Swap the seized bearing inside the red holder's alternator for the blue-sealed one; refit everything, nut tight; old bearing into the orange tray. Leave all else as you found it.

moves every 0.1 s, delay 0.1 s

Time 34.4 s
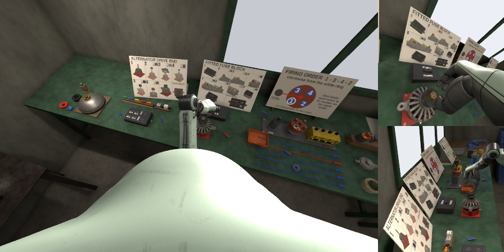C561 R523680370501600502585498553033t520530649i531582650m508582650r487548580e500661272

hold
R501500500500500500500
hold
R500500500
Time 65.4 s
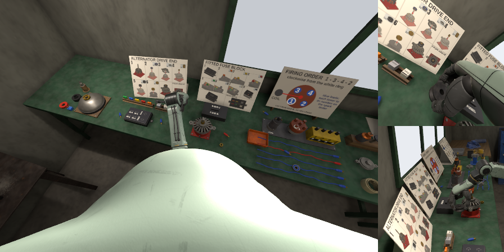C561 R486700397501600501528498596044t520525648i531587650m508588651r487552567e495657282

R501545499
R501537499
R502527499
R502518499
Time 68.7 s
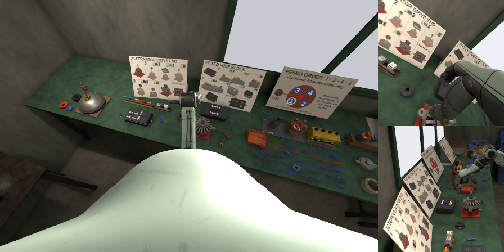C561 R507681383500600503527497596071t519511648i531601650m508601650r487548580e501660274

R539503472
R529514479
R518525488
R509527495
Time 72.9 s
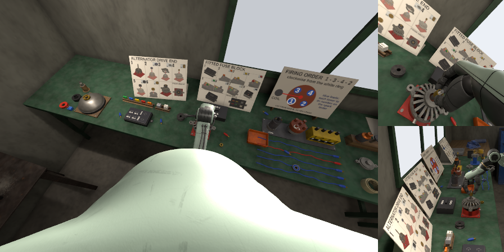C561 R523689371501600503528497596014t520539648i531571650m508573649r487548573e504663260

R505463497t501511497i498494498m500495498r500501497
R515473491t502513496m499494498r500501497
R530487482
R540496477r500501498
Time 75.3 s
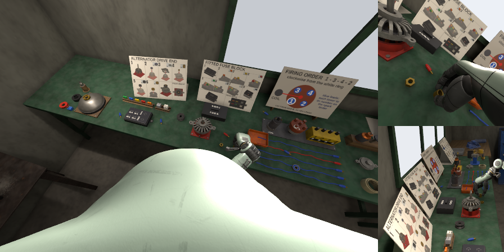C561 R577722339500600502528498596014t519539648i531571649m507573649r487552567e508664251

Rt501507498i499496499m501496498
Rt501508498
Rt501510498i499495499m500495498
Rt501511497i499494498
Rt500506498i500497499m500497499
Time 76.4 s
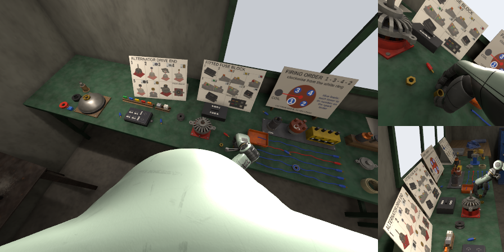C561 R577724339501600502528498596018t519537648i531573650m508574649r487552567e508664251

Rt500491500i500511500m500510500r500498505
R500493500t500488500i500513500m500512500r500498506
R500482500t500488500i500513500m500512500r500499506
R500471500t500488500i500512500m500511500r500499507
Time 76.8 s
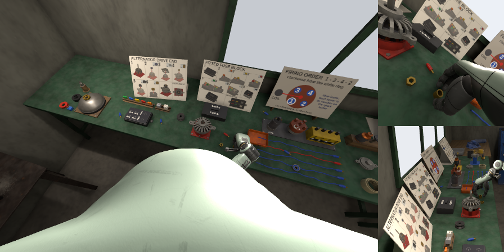C561 R577722339501600502528498596036t519528648i531583650m508584649r487550571e508664251

R499461500t500493501r500499506
R498456501r500498505
R495457503
R492461506
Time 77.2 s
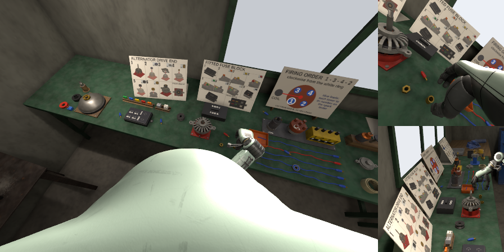C561 R576706339501600503528497596058t519517649i531594650m508594649r487549578e509664252

R488464508
R484469510
R480474512
R476478515
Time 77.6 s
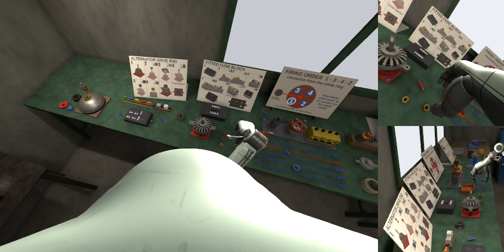C561 R570689343501600502528497596058t519518649i531595650m508595649r487548579e510664254

R472482517
R469487519
R465492521
R461495523
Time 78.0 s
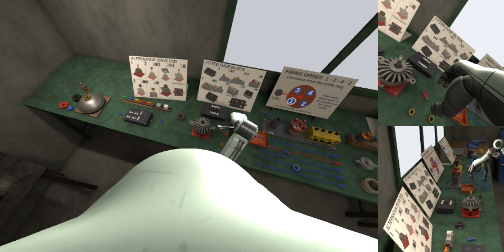C561 R559682350501600502528498596058t519518649i531595650m508595649r487548579e509664256

R459497524
R458499525
R458500525
R459502523
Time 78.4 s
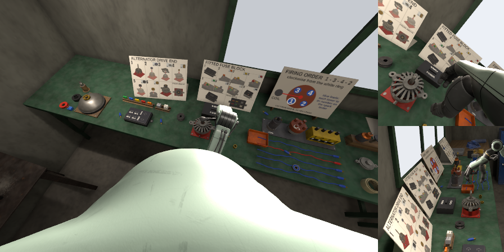C561 R541681361501600502528498596058t519518649i531595650m508595649r487548579e507663259

R462506522
R471516517
R485529509
R495533502
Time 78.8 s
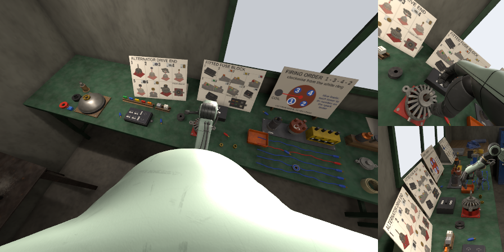C561 R525684370501600502528498596058t519518649i531595650m508595649r487548579e505663262

R499528500
R501519499
R501508499
hold
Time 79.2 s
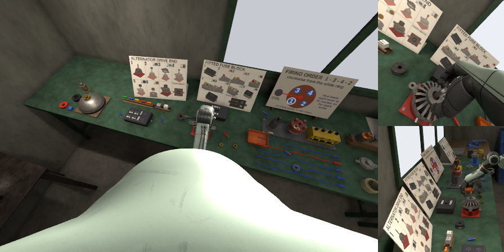C561 R523696371501600502528498596058t519518649i531595650m508595649r487548579e503664259

hold
R501506500
R501512501
R500513500
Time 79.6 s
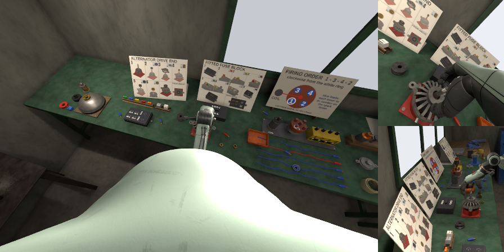C561 R523698371501600502528498596058t519518649i531595650m508595649r487548579e503664258

R500511500
R500506500
hold
Rm500500501
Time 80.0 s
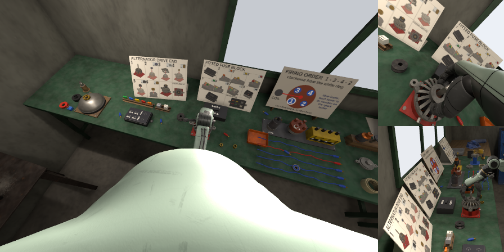C561 R523702371501600502528498596058t519518649i531595650m508594649r487548579e503664257

hold
Rt500503500i500498501m500499501
Rt500506500i500495500m500496500
Rm500495500
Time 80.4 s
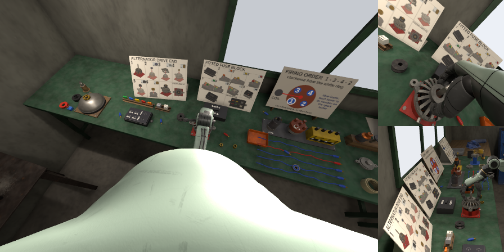C561 R523702371501600502528498596058t519518649i531595650m508594650r487548579e503664257

Ri500494500m500494500
Rt500501500i500499500m500499500
Rt501514498i499493499m500494498r500500499
Rt502529493i498487497m499487496r500500496
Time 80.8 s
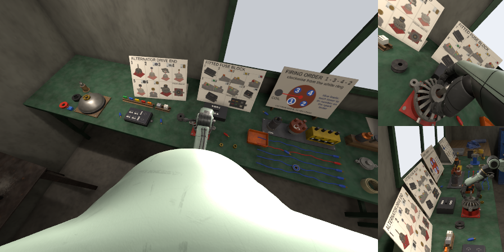C561 R523702371501600502528498596052t519520649i531591650m508591650r487548579e503664257

Rt504539489i498481496m499482494
Rr500500496
R500502500t503538489i498480496m500481495r500500497
Rr500500497
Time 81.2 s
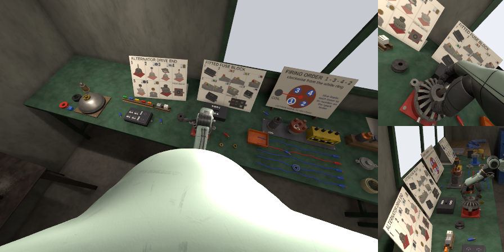C561 R523702371501600502528498596048t519523649i531590650m508590649r487548575e503664257

Rr500500497
Rm500481494r500501497
hold
Rr500501497
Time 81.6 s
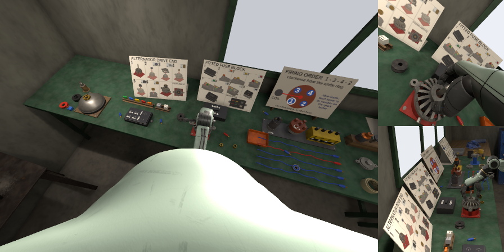C561 R523702371501600502528498596048t519523649i531589650m508590650r487549571e503664257

hold
hold
R500490500r500502499
R500477500
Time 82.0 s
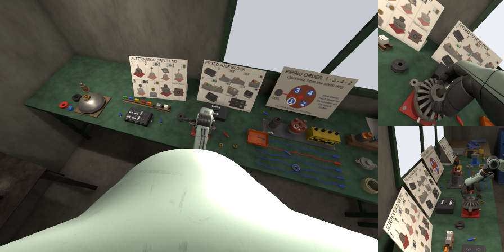C561 R523702371501600502528498596048t519523649i531590650m508590650r487549569e503664257

R500464500
R500457499
R500455500
R500456501
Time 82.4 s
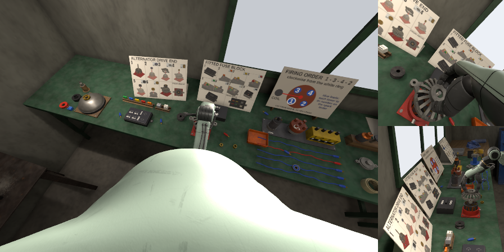C561 R523686371501600503528497596048t519523649i531589650m508590650r487551568e504663261

R497459501
R491464499
R475476497
R460489496
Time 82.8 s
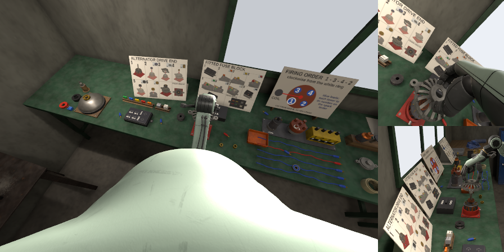C561 R520670371501600503528497596048t519523649i531589650m508590650r487551568e505662268

R452496495
R449498495
R450500495
R452502495
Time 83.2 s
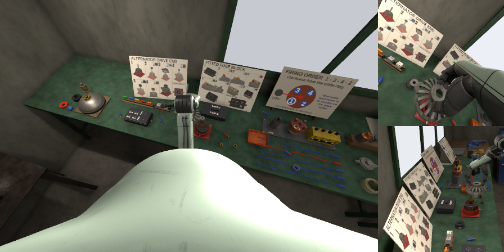C561 R499668369501600503528497596048t519523649i531589650m508590650r487551568e500662267

R457507495
R462512496
R469519497
R475525497
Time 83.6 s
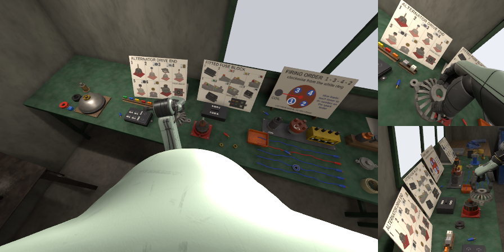C561 R480673367501600502528497596048t519523649i531589650m508590650r487551568e495662266

R482531497
R488536498
R494543499
R498547500
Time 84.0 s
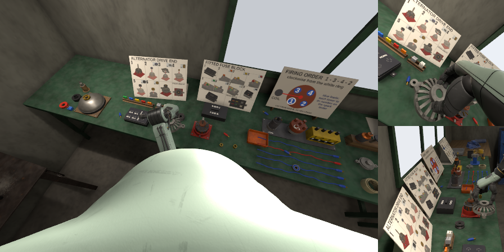C561 R473688366501600502528498596048t519523649i531589650m508590650r487551568e495663260

R500549500
R501546500
R501537499
R501527499
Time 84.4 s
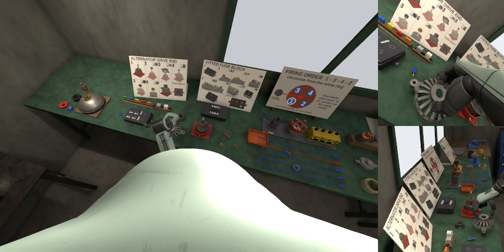C561 R472709366501600502528498596048t519523649i531589650m508590650r487551568e497664255

R501519500
R501512500
R501506500
hold
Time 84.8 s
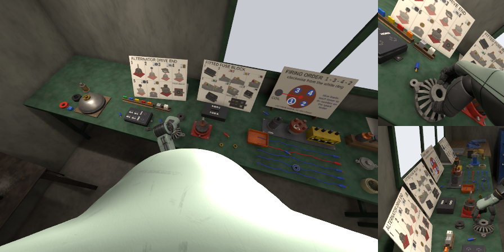C561 R472717366500600502527498596048t519523649i531589650m508590650r487551568e497664254

hold
Rt502520496i499490498m499490497
R500502499t500499500i500499500m500499500
Ri500501500m500501500
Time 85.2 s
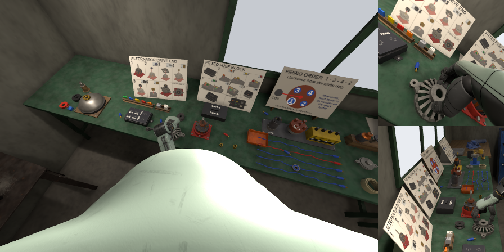C561 R472717366500600501528499596048t519523649i531590650m508590650r487551568e497664254

R500501499t500499500
Ri500501500m500501500
R501501499t500499500
Rt500495500i500504500m500504500r500500501
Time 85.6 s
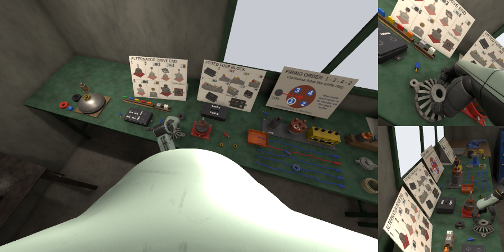C561 R472717366500600502528498596052t518521649i531592650m508592650r487551568e497664254

R501499499t501490500i499508500m500508500r500498505
R500489499t501487500i499510500m500510500r500497508
R500477500t501493500i500505500m500505500r500497508
R501467500t500499500m500500499r500499506
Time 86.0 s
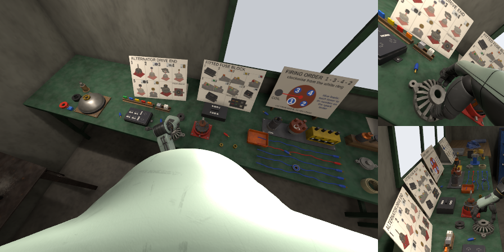C561 R472713366501600502528498596071t519511649i530600650m508601650r487549574e498664253

R503460501i500499500r500500504
R506459501499502500500t500502500m500499500
R510462501499504500500
R515467502500506500500t500501500
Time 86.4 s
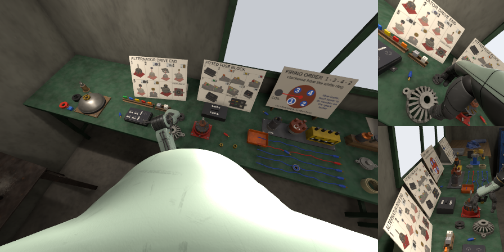C561 R474696366500600502530498595069t520512649i531600650m508600650r487548579e497664256

R519472503500507500500
R524476503499509500500
R528481504499510499500
R533487504500512499500
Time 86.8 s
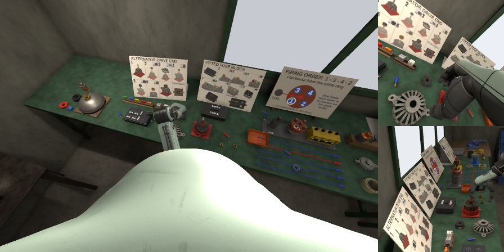C561 R484684367500600502541498591069t520512649i531600650m508600650r487548579e496663260

R537491504500514500500
R541495504499515500500
R544499505500516499500
R545500506500517499500
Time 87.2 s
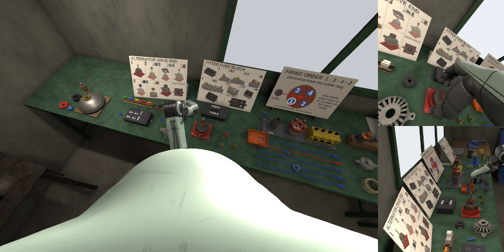C561 R501681369500600502560498580069t520512649i531600650m508600650r487548579e498663264

R544501505500517499500
R540506504500515499500
R533514504500512499500
R519526502500507499500
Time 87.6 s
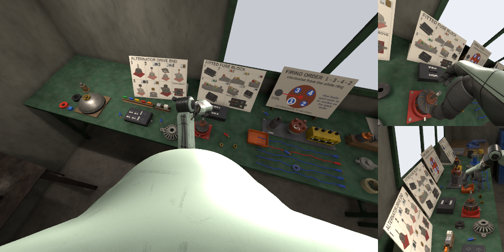C561 R520683371501600502577498563069t520512649i531600650m508600650r487548579e500662269

R506536501
R501534500500501499500
R499524499
R499513499
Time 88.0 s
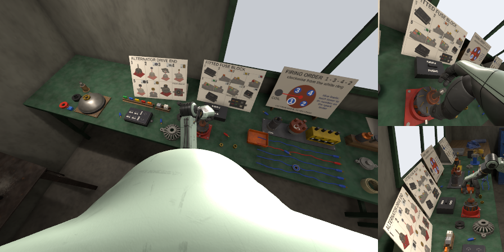C561 R523696371502600501580498560069t520512649i531600650m508600650r487548579e501662267

hold
hold
R500504500t500502500i500499500m500498500
R499507501t500505500i500496500m500495500
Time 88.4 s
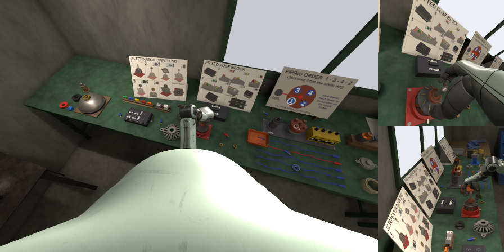C561 R523699371502600501580498560068t520513649i531600650m508600650r487548579e501662265

R499508500m500495500
R500507500t500505500i500496500m500495500
R500507500t500504500i500495500m500494500
R500506500t500504500i500495500m500494500
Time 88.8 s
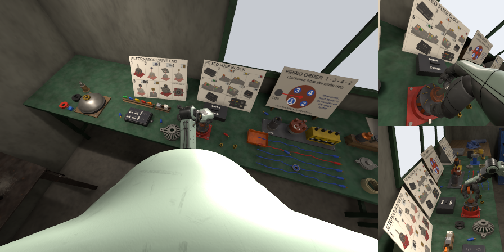C561 R523702371502600501580498560058t520518649i530596650m508594650r487548579e501663265

R500505500t500503500i500495500m500494500
R500504500t500504500i500494500m500494500
Ri500494500m500494500
Rt500504500i500494500m500494500
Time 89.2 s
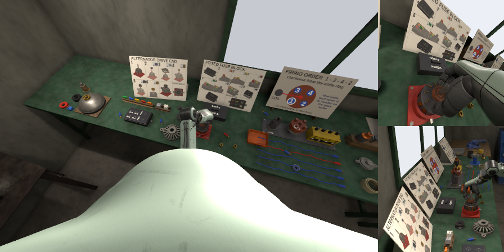C561 R523704371502600501580498560047t520522649i530589650m508586650r487548579e501663264

Rt500504500i500494500m500494500
Rt500504500i500494499m500500499
Rt499504500i500497499
Rt499504500i500499499m500501499
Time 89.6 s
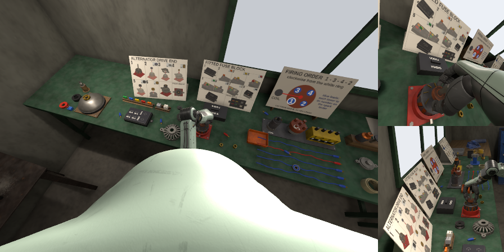C561 R523704371502600501580498560038t520526649i531583650m508584650r487548579e501663264

Rt500505500
Ri500497499m500498499
Rt501511497i499492498m500493498r500500497
Rt502518495i499488498m500490497r500500496
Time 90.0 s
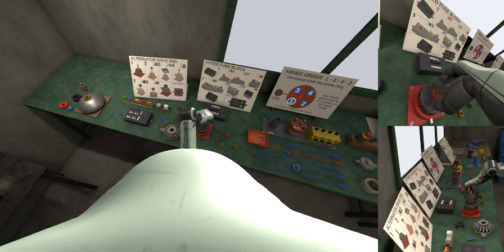C561 R523704371502600501580498560037t519529649i531584650m508585650r487548579e501663264

Rt501514496i499491498m500492498
Rt501514497i499491498r500500497
R500498500r500500497
R500488500r500500497
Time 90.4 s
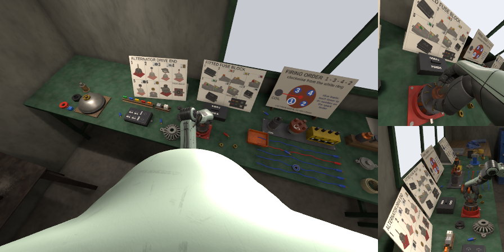C561 R523704371502600501580498560034t519530648i531582650m508583649r487548574e501663264

R500475500r500501497
R500465499r500501497
R500460500
R501459500t502514497r500501497
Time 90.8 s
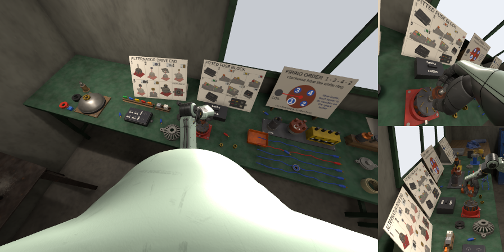C561 R523692371502600502580498560034t519530648i531582650m508583649r487549571e501662266

R505461499500501500500t502516496i498491498m499492497
R518472497500504500500t502518496i498490498m499491497
R533486494499507500500t502520495i498489498m500490497r500502498
R544494493499508500500t502522494i499488497m500490497
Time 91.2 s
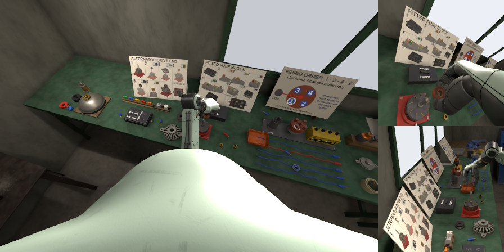C561 R529678370502600502583498556034t520529648i531582650m507583649r487550569e502661272

R550498493500509500500
R551500492500510500500
R550500491500511499500
R550500491500511499500
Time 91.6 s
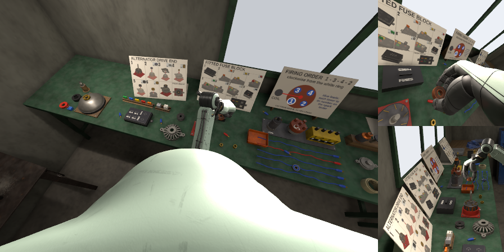C561 R551677367501600501590499544034t519530648i531582650m508583649r487552567e507660274

R550500492500510499500
R551500492500510499500
R551499492500511499500
R550500492500511499500
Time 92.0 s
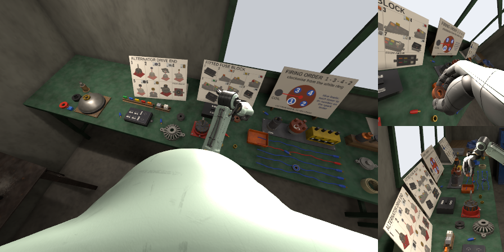C561 R573677363501600501596499529034t519530648i531582650m508583649r487552567e514658278

R550500492500510499500
R548502492500509499500
R546505492500509499500
R541509493500509499500
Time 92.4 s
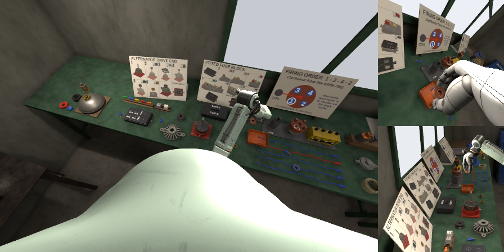C561 R595678359501600500599499514034t519530648i531582650m508583649r487552567e523655282

R535514495500508499500
R529521496500506499500
R525526497501505498500
R519532497501504498500
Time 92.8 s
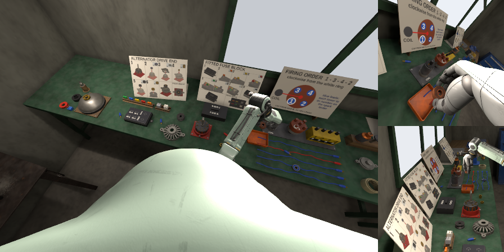C561 R612687356502600500600498502034t519530648i531582650m508583649r487552567e531651285

R513536498500503499500
R507541499t503522494i498489497
R503543500
R500536500
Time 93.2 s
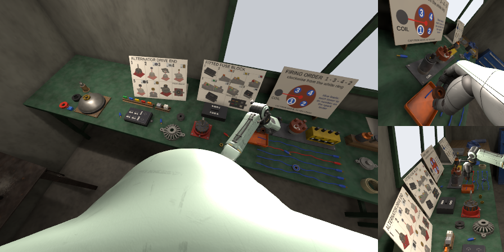C561 R616702356502600499600498499034t519530648i531582650m508583649r487552567e532651284

R499525500
R499513501
hold
R499500500
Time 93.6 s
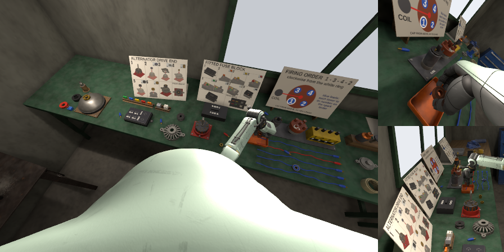C561 R616712356502600500600498499034t520530648i531582650m508583649r487552567e532651284

hold
hold
hold
R501510497
R502520495
